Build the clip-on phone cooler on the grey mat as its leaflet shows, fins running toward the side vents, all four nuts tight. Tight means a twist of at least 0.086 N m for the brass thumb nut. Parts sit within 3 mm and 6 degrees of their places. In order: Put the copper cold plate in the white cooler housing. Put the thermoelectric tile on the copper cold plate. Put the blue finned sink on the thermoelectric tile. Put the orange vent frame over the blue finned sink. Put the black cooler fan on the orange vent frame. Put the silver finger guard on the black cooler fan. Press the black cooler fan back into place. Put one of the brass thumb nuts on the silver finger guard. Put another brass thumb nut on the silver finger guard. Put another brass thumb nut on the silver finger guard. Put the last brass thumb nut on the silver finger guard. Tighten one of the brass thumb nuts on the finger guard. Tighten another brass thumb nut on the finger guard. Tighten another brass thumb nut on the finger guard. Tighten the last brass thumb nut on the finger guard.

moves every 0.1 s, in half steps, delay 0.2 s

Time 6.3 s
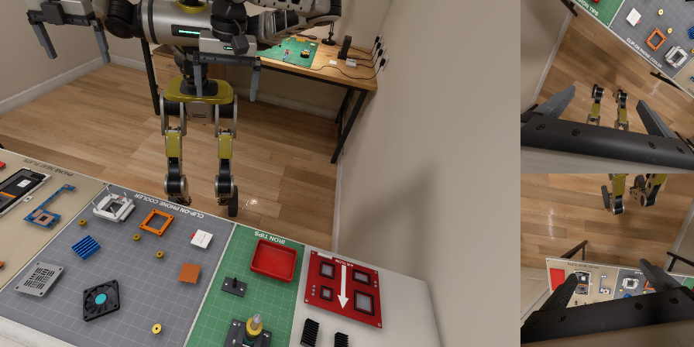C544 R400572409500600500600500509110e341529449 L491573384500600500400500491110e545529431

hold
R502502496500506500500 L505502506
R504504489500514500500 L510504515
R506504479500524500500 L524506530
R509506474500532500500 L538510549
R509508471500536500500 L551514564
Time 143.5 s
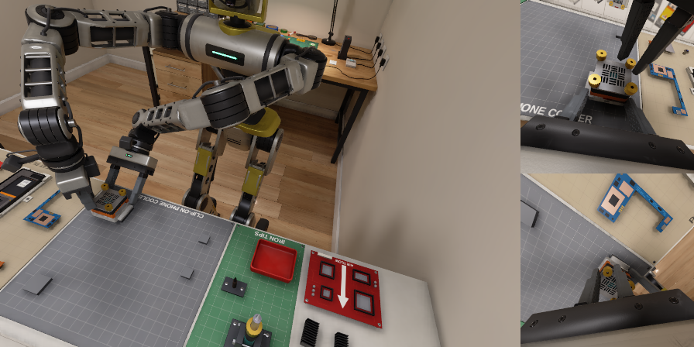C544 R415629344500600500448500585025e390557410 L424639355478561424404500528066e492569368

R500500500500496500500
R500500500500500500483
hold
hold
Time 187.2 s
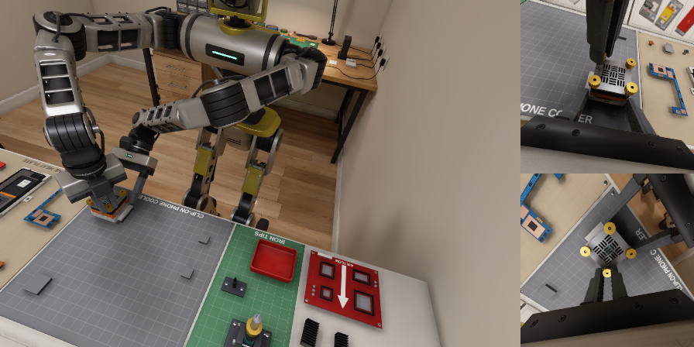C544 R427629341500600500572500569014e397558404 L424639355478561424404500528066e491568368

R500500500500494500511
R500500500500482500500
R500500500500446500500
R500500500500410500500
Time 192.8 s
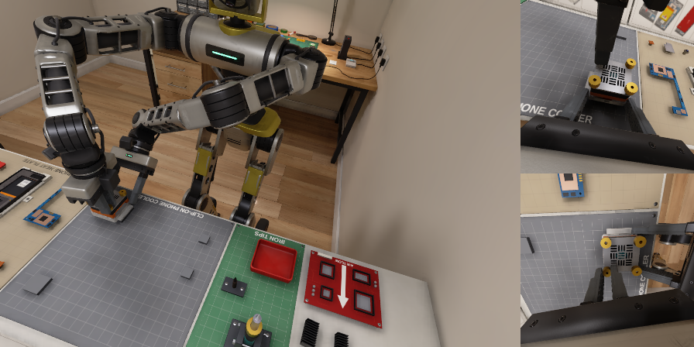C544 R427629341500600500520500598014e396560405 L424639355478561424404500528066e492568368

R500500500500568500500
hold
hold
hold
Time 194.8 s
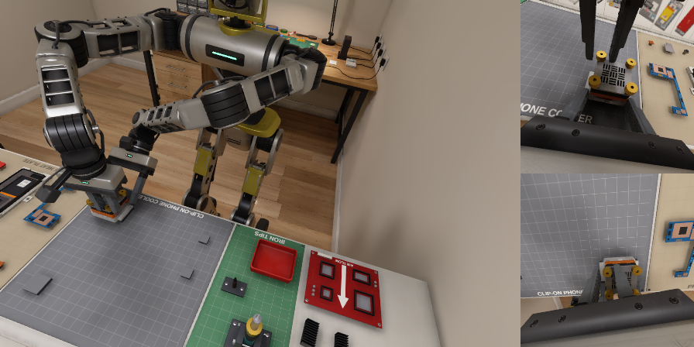C544 R427629341500600500400500502025e395562405 L424639355478561424404500528066e492568368

R500500500500386500500
R500502500500386500500
R500500500500386500500
R500500500500386500500
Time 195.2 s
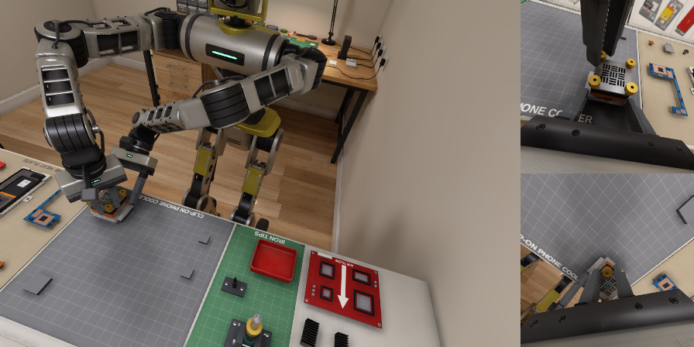C544 R427629341500600500424500435025e395562405 L424639355478561424404500528066e492568368

R500500500500386500500
R500500500500386500500
R500500500500386500500
R500500500500386500500
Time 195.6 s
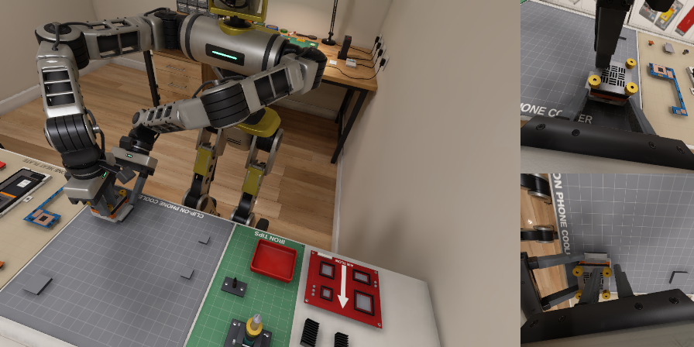C544 R427629341500600500509500400025e395564405 L424639355478561424404500528066e492568368

R500500500500388500500
R500500500500388500500
R500500500500386500500
R500500500500394500483
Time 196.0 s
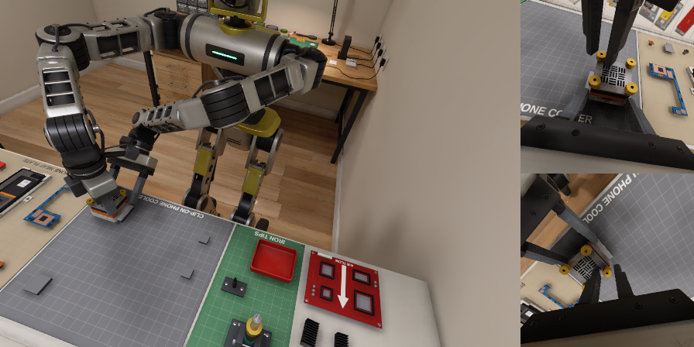C544 R427629341500600500580500439025e395565405 L424639355478561424404500528066e492568368

R500500500500438500500
R500500500500492500500
R500500500500550500500e503492497 Le500500500
R500500500500590500500
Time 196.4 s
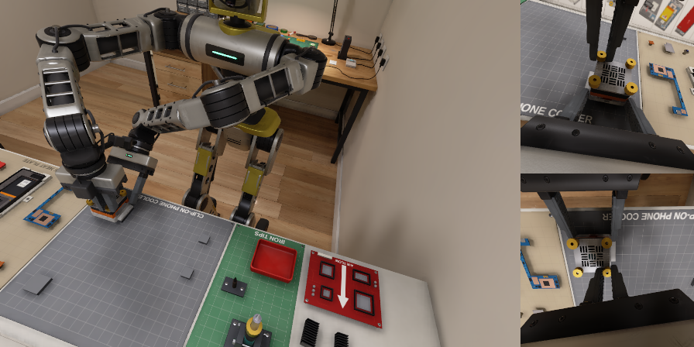C544 R427629341500600500600500493014e395565405 L424639355478561424404500528066e492568368

R500500500500608500500
R500500500500612500500
R500500500500612500500
R500500500500612500500
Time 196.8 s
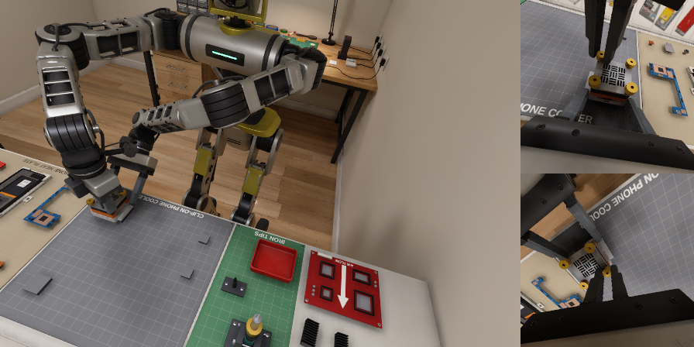C544 R427629341500600500576500434014e395564405 L424639355478561424404500528066e492568368

R500500500500612500500
R500500500500612500500
R500500500500612500500
R500500500500614500500e503492497
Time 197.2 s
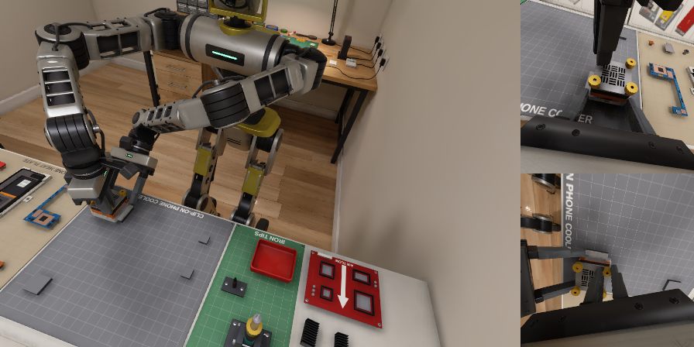C544 R427629341500600500503500400014e395564405 L424639355478561424404500528066e492568368

R500500500500614500500
R500502500500612500500
R500500500500612500500
R500500500500612500500
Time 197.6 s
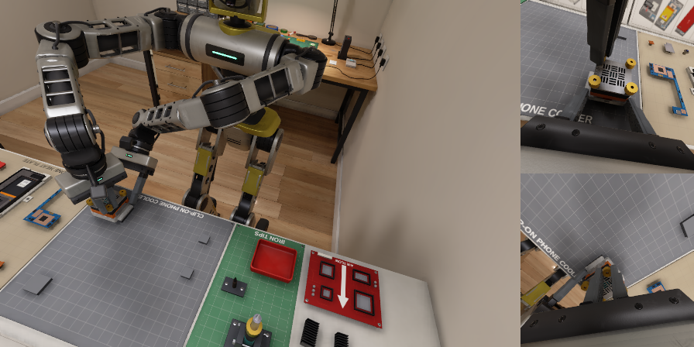C544 R427629341500600500428500430014e395563405 L424639355478561424404500528066e492568368

R500500500500612500500
R500502500500612500500
R500500500500612500500e500490503
R500500500500612500500
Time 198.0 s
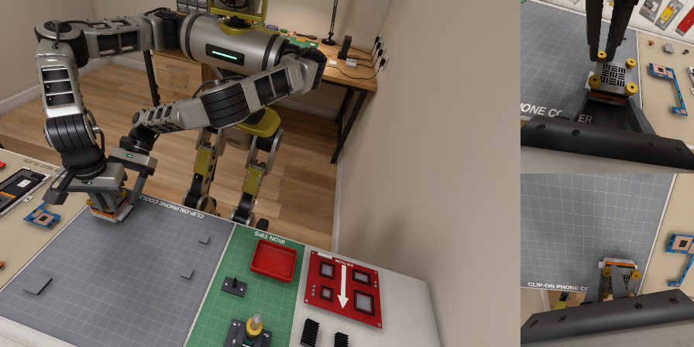C544 R427629341500600500400500505014e396562405 L424639355478561424404500528066e492568368

R500502500500612500500
R500502500500614500500
R500502500500614500500
R500502500500606500500
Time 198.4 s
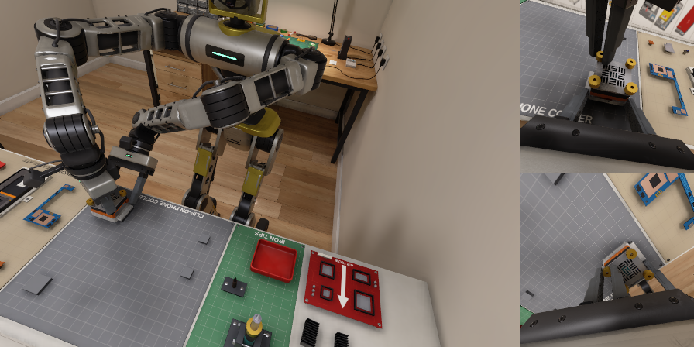C544 R427629341500600500428500570014e396561404 L424639355478561424404500528066e492568368

R500500500500568500500
R500500500500526500500
hold
hold
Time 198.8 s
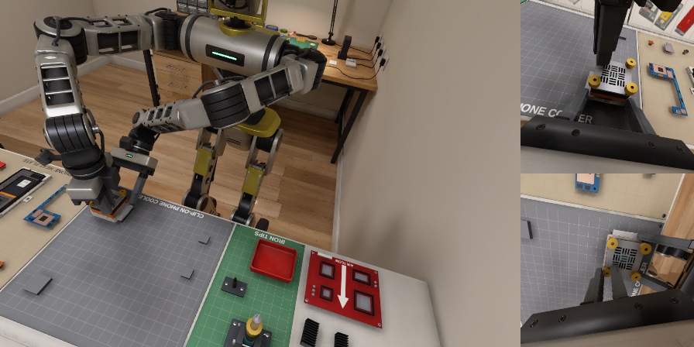C544 R427629341500600500491500600014e396560405 L424639355478561424404500528066e492568368

R500500500500544500500
R500500500500588500500
R500500500500606500500
R500500500500600500500
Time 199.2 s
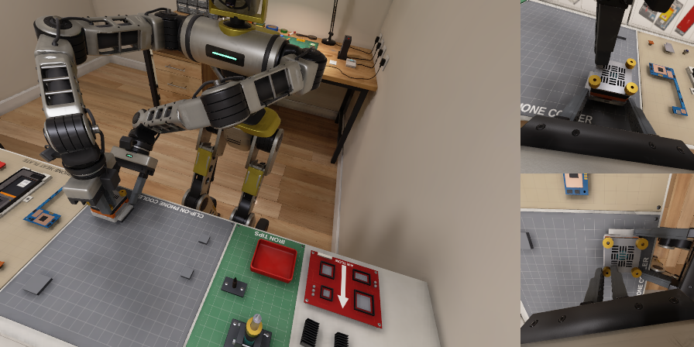C544 R427629341500600500513500599014e396560405 L424639355478561424404500528066e492568368

R500500500500564500500
R500500500500526500500
Re503492497
hold
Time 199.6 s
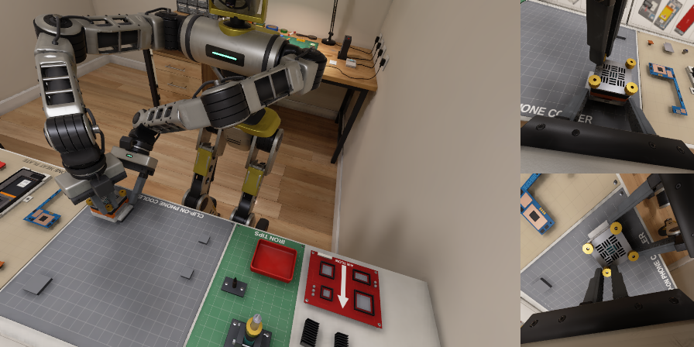C544 R427629341500600500564500577014e396559404 L424639355478561424404500528066e492568368

hold
R500500500500500500511
hold
hold
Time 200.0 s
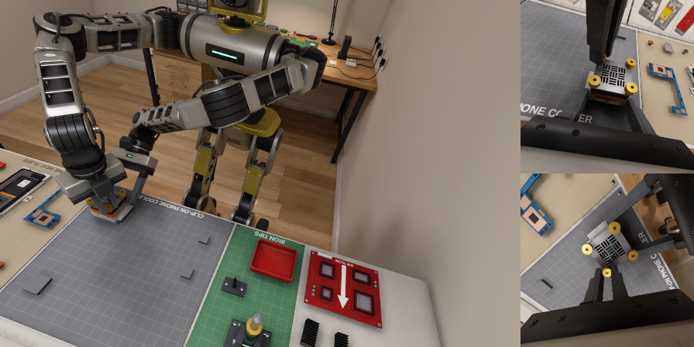C544 R427629341500600500564500576015e396558404 L424639355478561424404500528066e492568368

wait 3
R500496500500454500500
R500490500500408500500
R500486500500388500500
R500486500500388500500
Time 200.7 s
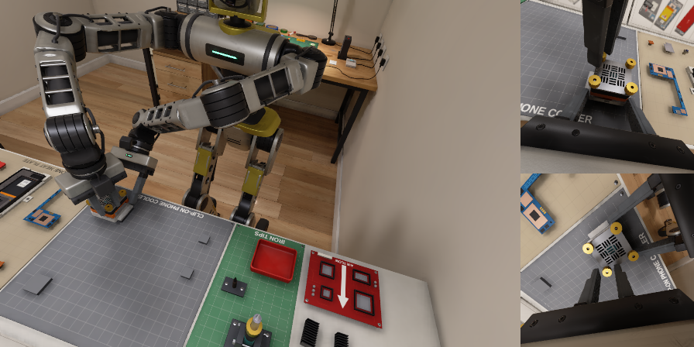C544 R427629341500600500555500584025e396558404 L424639355478561424404500528066e492568368

R500486503500386500500
R498486504500386500500
R495490507500388500500
R492494512500388500500
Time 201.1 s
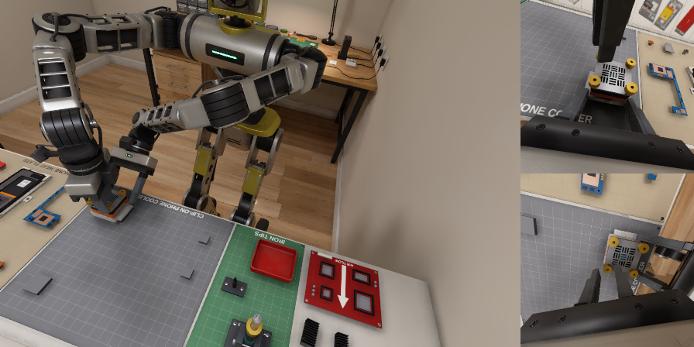C544 R427626341500600500486500599025e395559405 L424639355478561424404500528066e492568368

R490496519500386500500
R489498521500386500500
R489500521500388500500
R489500521500388500500e483498514
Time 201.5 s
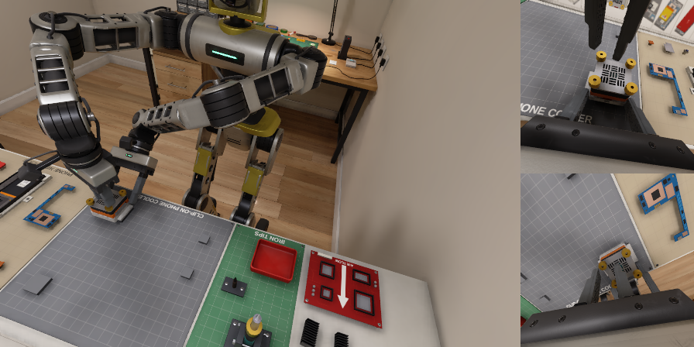C544 R425624344500600500412500547025e393559407 L424639355478561424404500528066e492568368

R487500522500386500500e480496520
R487500522500386500500e480498520
R489500521500388500500
R487500519500388500500
